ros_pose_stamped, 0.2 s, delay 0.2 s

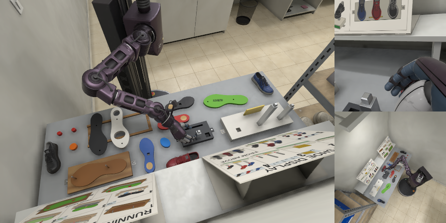R 389 -468 900, 64 38 -67, 50 -86 0, 36, tips 13 15 105, 17 63 106, 4 64 105, -10 64 102, -23 66 92. Base. Camera 400 -833 1640, -17 51 -84, 97 25 -4
pose: {position: {x: 0.3893, y: -0.4681, z: 0.9002}, orientation: {x: -0.883, y: -0.238, z: -0.390, w: 0.107}}
gripper: {position: 0.0362}
thumb: {thumb_x: 0.0130, thumb_y: 0.0147, thumb_z: 0.1046}
index: {index_x: 0.0172, index_y: 0.0633, index_z: 0.1056}
middle: {middle_x: 0.0036, middle_y: 0.0636, middle_z: 0.1053}
ring: {ring_x: -0.0104, ring_y: 0.0637, ring_z: 0.1020}
little: {little_x: -0.0230, little_y: 0.0659, little_z: 0.0921}
base: {forward: 0.0000, left: 0.0000, turn_left: 0.000}

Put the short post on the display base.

pose: {position: {x: 0.4143, y: -0.4547, z: 0.8741}, orientation: {x: -0.883, y: -0.239, z: -0.390, w: 0.107}}
gripper: {position: 0.0361}
thumb: {thumb_x: 0.0132, thumb_y: 0.0148, thumb_z: 0.1046}
middle: {middle_x: 0.0037, middle_y: 0.0631, middle_z: 0.1054}
little: {little_x: -0.0231, little_y: 0.0664, little_z: 0.0913}
base: {forward: 0.0001, left: 0.0002, turn_left: 0.000}
